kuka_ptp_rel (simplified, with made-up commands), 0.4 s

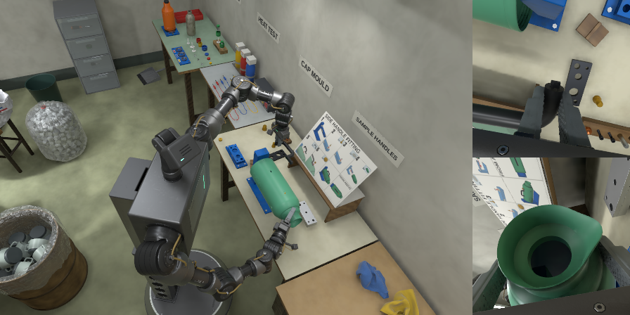R joints 27 -6 -49 59 -21 14 -78, 525 222 160, 36 93 0, 0 0 -100, 101. L joints 100 78 -110 89 -80 2 137, 411 617 252, 0 0 -100, -59 81 0, 17. Torso joints 843. Base. Camera 358 -603 1505, -10 65 -76, 98 18 3

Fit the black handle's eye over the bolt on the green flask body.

R: PTP_REL {A1 0.34, A2 -0.50, A3 -0.39, A4 -2.40, A5 0.30, A6 1.81, A7 -0.56}
R: GRIP(92.0)
L: GRIP(9.0)
